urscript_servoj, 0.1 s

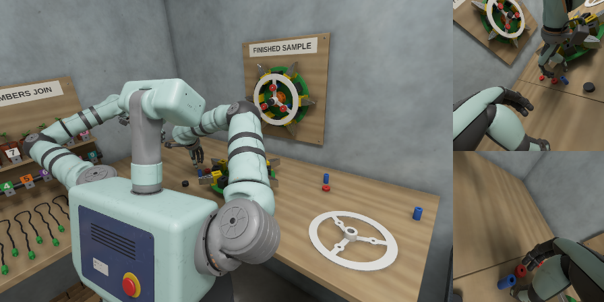R joints 141 14 -100 79 108 -71 103, 517 193 920, 0 -1 -100, 96 27 0, 33, tips 13 17 104, 20 62 105, 5 62 105. L joints 114 116 -77 113 142 -79 11, 468 368 1019, -1 -1 -100, -82 57 0, 49, tips 13 -9 104, 20 -70 105, 5 -70 105. Torso joints 119. Base. Camera -178 -394 1363, 77 49 -41, 49 -87 -11
servoj([2.4619, 0.2371, -1.7501, 1.3721, 1.8872, -1.2338, 1.8052]) # right
rq_move(151) # right
set_thumb([0.013, 0.017, 0.104]) # right
set_index([0.020, 0.062, 0.105]) # right
set_middle([0.005, 0.062, 0.105]) # right
servoj([1.9968, 2.0306, -1.3500, 1.9717, 2.4852, -1.3729, 0.1907]) # left
rq_move(102) # left
set_thumb([0.013, -0.009, 0.104]) # left
set_index([0.020, -0.070, 0.105]) # left
set_middle([0.005, -0.070, 0.105]) # left
set_torso([0.119])
set_base([0.000, 0.000, 0.0000])

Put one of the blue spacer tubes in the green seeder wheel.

servoj([2.4535, 0.2283, -1.7631, 1.3808, 1.8587, -1.2198, 1.8331]) # right
rq_move(150) # right
set_thumb([0.013, 0.017, 0.105]) # right
servoj([1.9971, 2.0325, -1.3502, 1.9717, 2.4869, -1.3731, 0.1888]) # left
set_thumb([0.013, -0.009, 0.105]) # left
set_base([0.000, 0.000, 0.0004])
